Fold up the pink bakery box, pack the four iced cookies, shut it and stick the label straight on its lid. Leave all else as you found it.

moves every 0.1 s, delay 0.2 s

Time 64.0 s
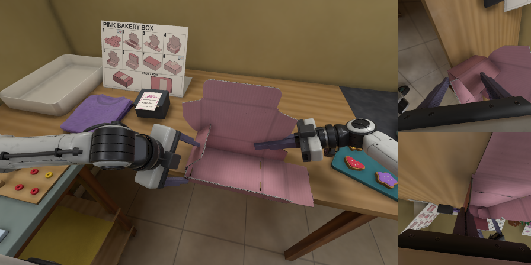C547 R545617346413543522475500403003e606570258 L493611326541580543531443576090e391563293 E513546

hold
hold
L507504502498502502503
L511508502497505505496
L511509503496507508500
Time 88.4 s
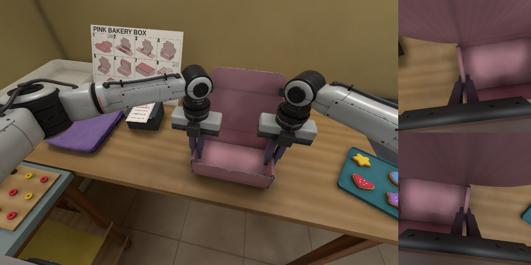C547 R553621330500600500597500475009e599554271 L497623340500600499597500475009e427554313 E513546

B511500500
hold
hold
hold
hold
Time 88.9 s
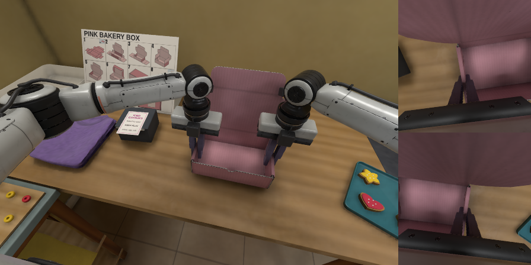C547 R553621330500600500597500475009e599554270 L497623340500600499597500475009e427554312 E513546

hold
R500500500
hold
hold
R500506500500500500490 L500506500500500500490
R500510500500500500515 L500510500500500500514
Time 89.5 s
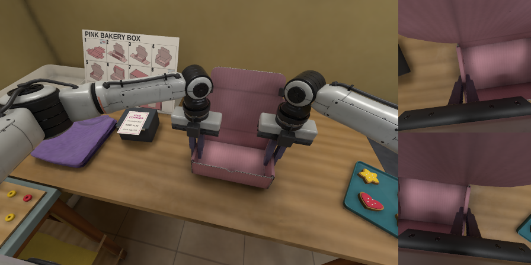C547 R553621330500600500597500475009e599554271 L497623340500600499597500475009e427554313 E513546

R500508500500500500511 L500508500500500500511
hold
hold
hold
hold
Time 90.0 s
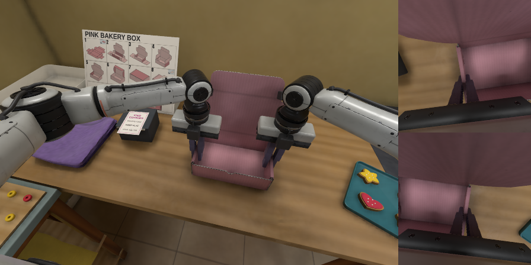C547 R553624330500600500597500475020e599555271 L498626340500600499597500475017e428555313 E513546

R499498500 L500498501
R498487500 L500486505
R498475501500499500500 L499472509
R498470502 L499465510
R498473501500499500500 L498468509500499500500
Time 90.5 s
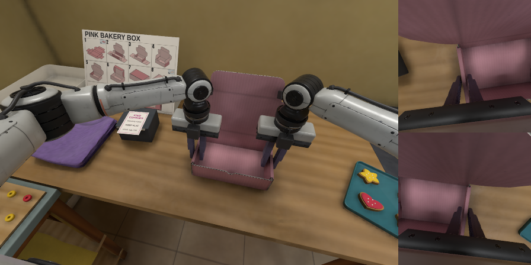C547 R553623330500600500597500475020e599554271 L497625340500600499597500475020e428554313 E513546

R504484499 L493482508
R511497498 L488497505
R509506498 L491506502
R503510499 L497510501
R501512500 L499511500
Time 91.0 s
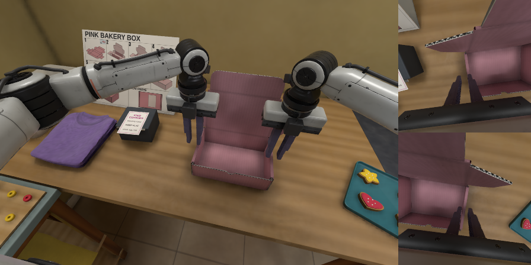C547 R554611330500600500597500476020e600550271 L495612345500600499597500476020e426549314 E513546

R501511500 L500512500
R501512500 L500512500
R501509500 L499509500
R501495500 L499494500
R501481500e501487502 L496479498500500502514e497486502
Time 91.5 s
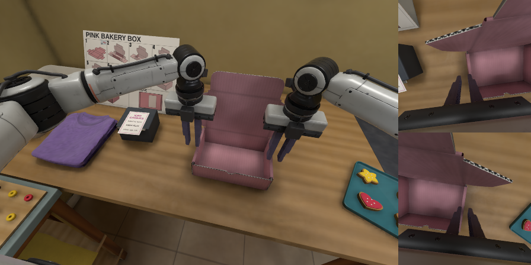C547 R555614331499600501597501476020e601551271 L494614346502600500597499476020e426551314 E513546

R500479500 L483475484502500500500
L466482467503500500527
R499498500 L458489460504500499500
L458490460504500499518
L458490459504500499500
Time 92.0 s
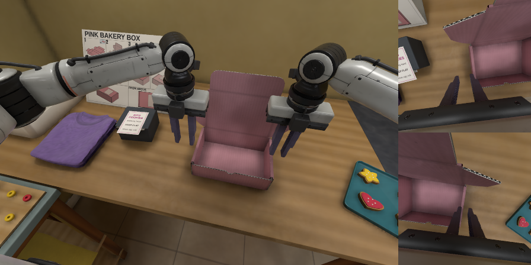C547 R555607330500600500597500476020e601547271 L486605338501600502597500476043e415546312 E513546

L458490459503500500513
L458490459503500500500e455491467
L461491462503500500500e457489464
L476495476e473492476
L492499492
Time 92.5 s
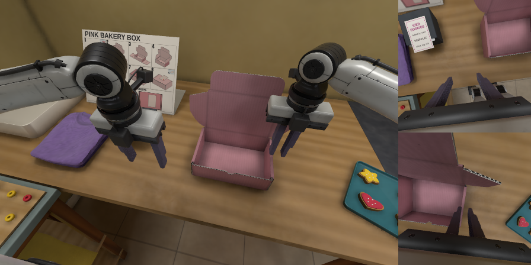C547 R555607330500600500597500476020e601547271 L463600317503599512597500476074e388544296 E513546

hold
L501500501499500500500
hold
hold
L500500500
